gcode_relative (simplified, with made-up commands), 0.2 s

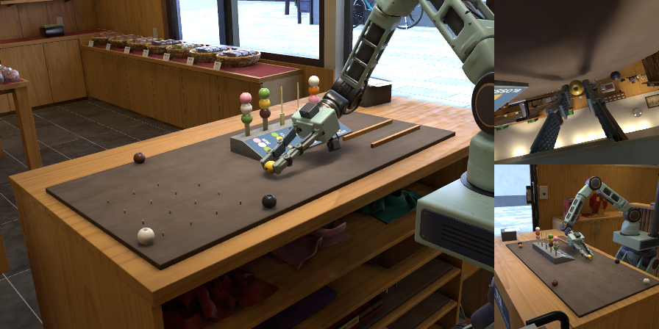R 494 125 43, -4 91 -41, -100 -4 0, 28. Base. Camera -357 881 468, 73 -58 -35, -63 -77 -5

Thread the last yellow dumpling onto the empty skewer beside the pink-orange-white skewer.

G91 G1 X0.0 Y0.0 Z-4.8 A0.0 B0.0 C0.0 S19.5
